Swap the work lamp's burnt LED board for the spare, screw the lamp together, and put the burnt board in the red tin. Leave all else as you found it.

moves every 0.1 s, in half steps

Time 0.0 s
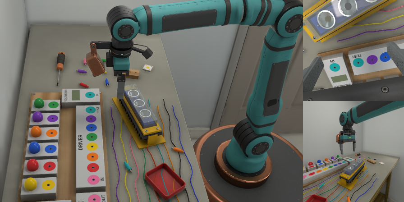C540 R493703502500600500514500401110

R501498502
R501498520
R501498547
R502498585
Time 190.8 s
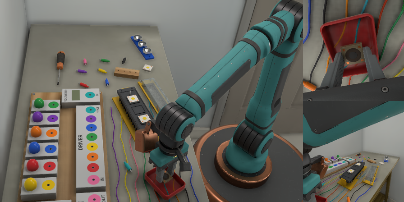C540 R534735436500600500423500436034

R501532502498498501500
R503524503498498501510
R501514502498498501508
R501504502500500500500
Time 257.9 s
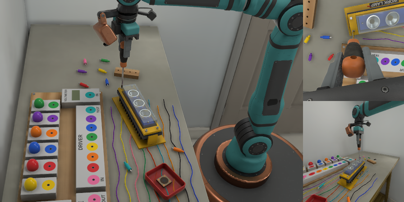C540 R494688528500600500536499407032

R503502500502640499500
R503502500502640499500
R503502500502638499500
R503502500502638499500
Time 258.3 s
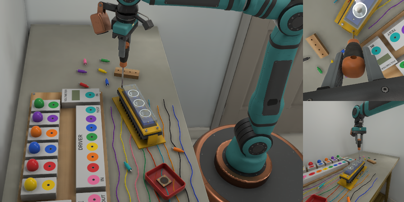C540 R494688528500600499458500409032

R503502500502638499500
R503502500502640499500
R503502500502640499500
R503502500502638499500
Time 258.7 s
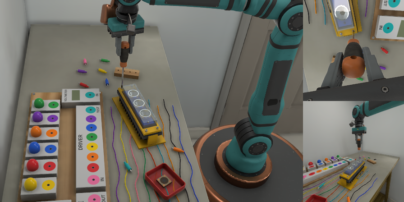C540 R495688528500600499406500466032

R504502499502638499500
R503502500502638499500
R503502500502638499500
R503502500502638499500
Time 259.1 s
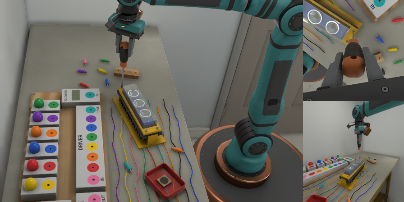C540 R495688528500600500410500543032

R503502500502638499500
R503502500500632500500
R503502500500596500500
hold
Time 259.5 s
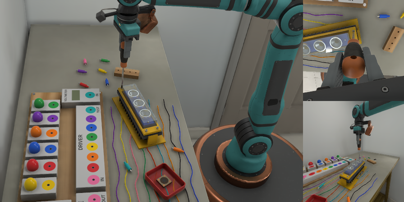C540 R495688528499600500462500593032

hold
hold
hold
R501494502499486498500
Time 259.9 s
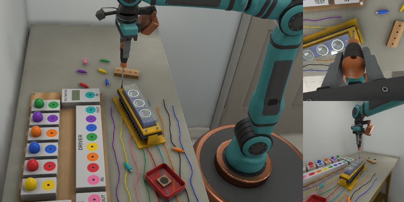C540 R495688528500600500469500595032

R500488500499466498500
R500486500500428500500
R503490500500394500500
R503494500501370502500
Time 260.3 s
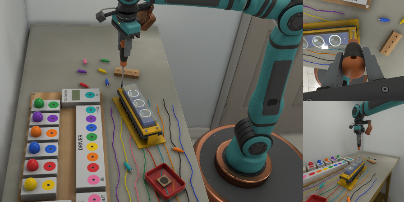C540 R495687528500600500439500579032

R503496500500360500500
R503498500501358502500
R503498500500358500500
R503498500500358500500
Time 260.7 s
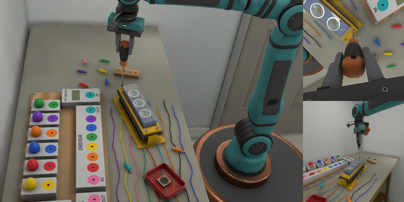C540 R495687528500600500400500510032

R501498502500358500500
R501498502498358501500
R501498502498358501500
R503496500498358501500
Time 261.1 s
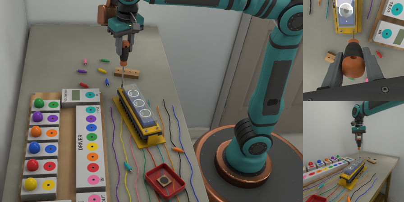C540 R495687528500600500426500433032

R503498500500356500500
R503498500500356500500
R501498502500358500500
R500498500498358501500
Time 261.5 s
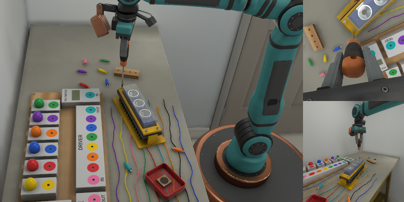C540 R495687528500600500500500400032

R500496500498358501500
R502498499500358500500
R503498500500358500500
R503498500500356500500
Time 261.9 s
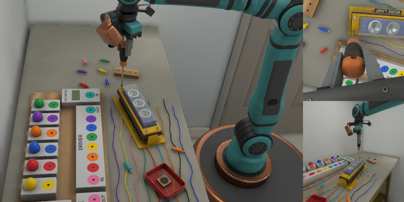C540 R494687528500600500574500432032

R503498500500356500500
R503496500500356500500
R502498499500364500500
R502502499502398499500
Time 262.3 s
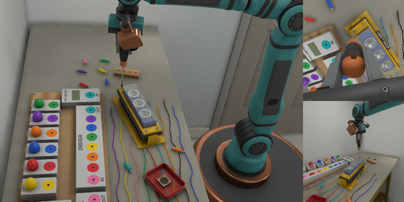C540 R495687528500600500600500509032

R502508499
R503508500502516499500
R501504502500576500500
R501502502500616500500
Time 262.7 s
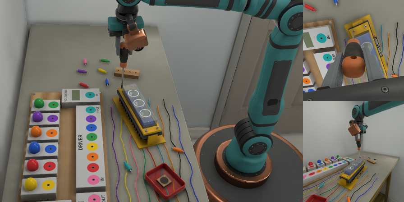C540 R495688528500600500599500517032

R501502502500632500500
R501502502500638500500
R501502502501638502500
R503502500501638502500
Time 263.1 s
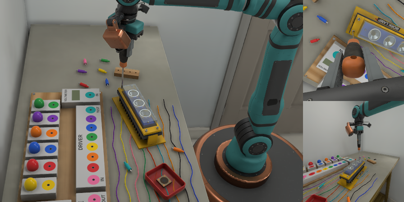C540 R494688528501600500582499443032

R503502500501638502500
R503502500501638502500
R501502502500638500500
R501502502500638500500
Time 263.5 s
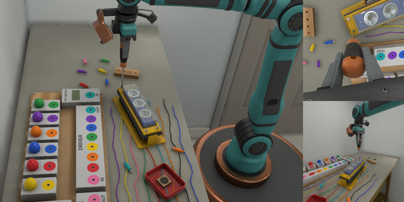C540 R495688528500600500517500401032

R501502502500638500500
R503502500503638500500
R503502500503638500500
R503502500503638500500
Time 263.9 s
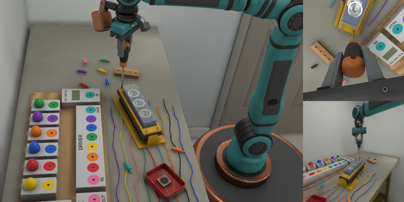C540 R495688528500600500441500419032

R503502500502638499500
R503502500502638499500
R503502500502638499500
R503502500502638499500
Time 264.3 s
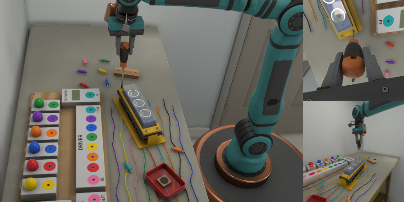C540 R495688528500600500401500485032

R503502500502638499500
R503502500502640499500
R503502500502640499500
R503502500502638499500
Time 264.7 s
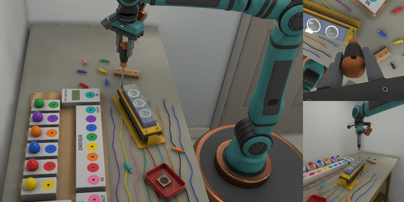C540 R495688528500600500421500561032

R503502500500630500500
R503502500500594500500
hold
hold
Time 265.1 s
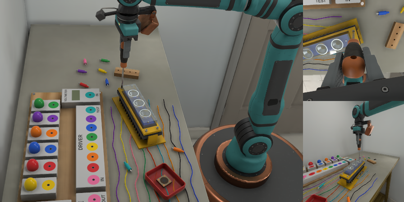C540 R495688528499600500468500595032

hold
hold
R502494499502486499500
R500488500502466499500
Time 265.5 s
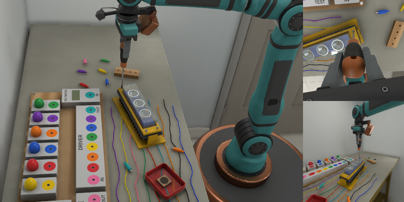C540 R495688528500600500468500595032

R500486500500428500500
R503490500500394500500
R504494502500370500500
R503496500500360500500
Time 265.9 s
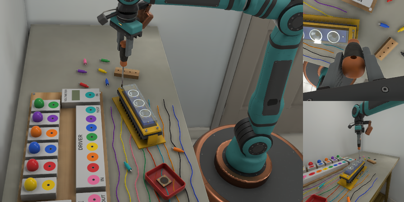C540 R495687528500600500425500566032

R503498500500358500500
R503498500500358500500
R503498500498358501500
R501496502498358501500
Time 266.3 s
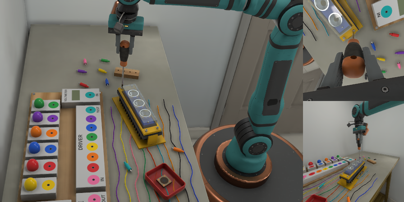C540 R495687528500600500401500489032

R501498502498358501500
R501498502500356500500
R503498500500356500500
R503498500500356500500
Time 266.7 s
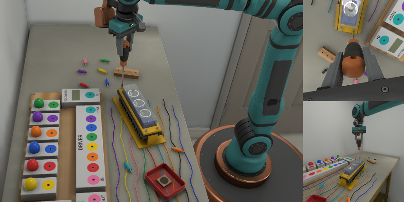C540 R495687528500600500441500419032

R503498500498358501500
R501498502498358501500
R501496502498358501500
R500496500500358500500
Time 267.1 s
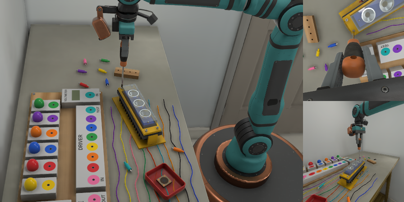C540 R495687528500600500520500402032

R502498499500358500500
R502498499500358500500
R503498500500356500500
R503498500500356500500
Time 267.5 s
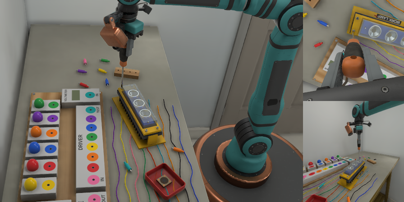C540 R494687528500600500586500449032

R503498500500358500500
R502498499500364500500
R502502499500398500500
R502508499
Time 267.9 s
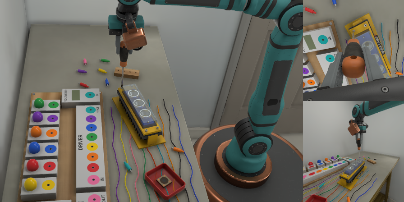C540 R494687528500600500597500524032

R501508502502512499500
R501504502500568500500
R501502502500606500500
R501502502500622500500
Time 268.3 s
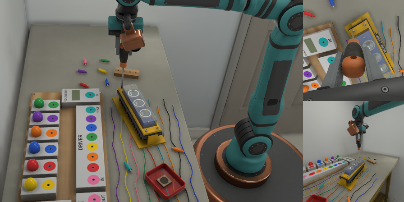C540 R494688528500600500600500502032

R503502500500626500500
R503502500500626500500
R503502500501626502500
R503502500500626500500
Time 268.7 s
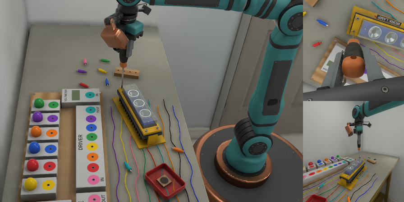C540 R495688528500600500576500435032

R501502502500628500500
R501502502500628500500
R503502500502628499500
R503502500503620500500
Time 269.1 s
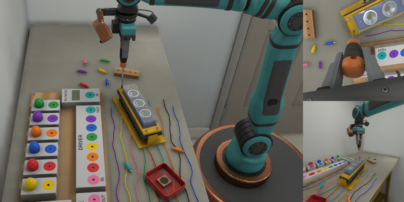C540 R494688528500600499513499401032

R503502500503586500500
hold
hold
R501502502500506500500
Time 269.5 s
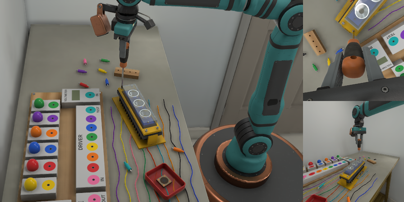C540 R495688528500600500477500403032

hold
hold
hold
R503474500502494499500
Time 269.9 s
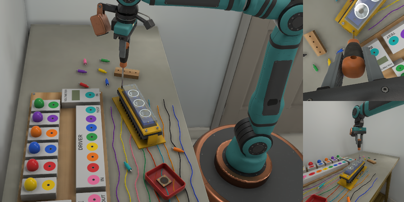C540 R495688528500600499476499403032

R505446496500486500500
R511420480500472500500
R522418455500460500500
R535442422500454500500
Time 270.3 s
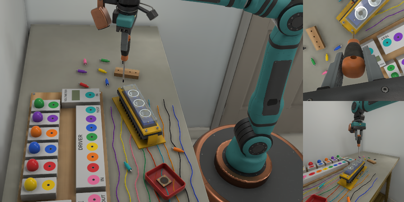C540 R496678525500600500489500401032

R549470394500452500500
R557492377500450500500
R562500370500450500500
R561502368498450501500
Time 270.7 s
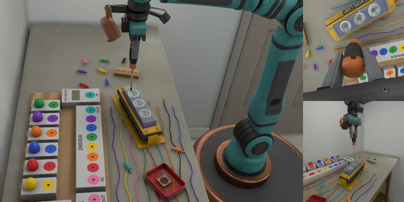C540 R504675506500600501518501402032

R561502368497450500500
R561502368497450500500
R559504375499450498500
R547514401499450498500
